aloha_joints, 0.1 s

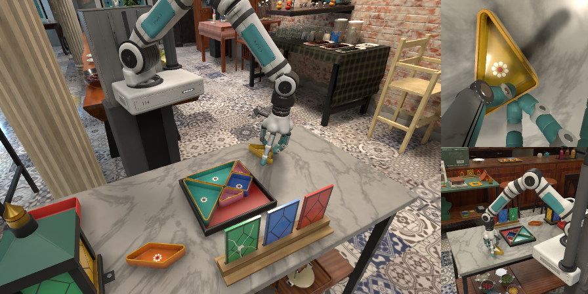R joints -31 43 98 -2 44 -12, 520 268 33, -7 -7 -100, 72 69 -10, 7, tips 0 -11 147, 112 -37 129, 7 9 147, -7 10 147, -113 -37 129. Torso joints 658. Camera 1005 -320 540, -68 49 -55, 60 80 -4
[-0.537, 0.754, 1.712, -0.030, 0.768, -0.204, 0.05, 0.000, -0.011, 0.147, 0.112, -0.037, 0.129, 0.007, 0.009, 0.147, -0.007, 0.010, 0.147, -0.113, -0.037, 0.129, 0.658]

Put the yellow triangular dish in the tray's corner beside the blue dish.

[-0.537, 0.760, 1.710, -0.031, 0.761, -0.204, 0.00, 0.000, -0.005, 0.147, 0.112, -0.036, 0.129, 0.002, 0.003, 0.149, -0.004, 0.006, 0.147, -0.112, -0.037, 0.129, 0.658]
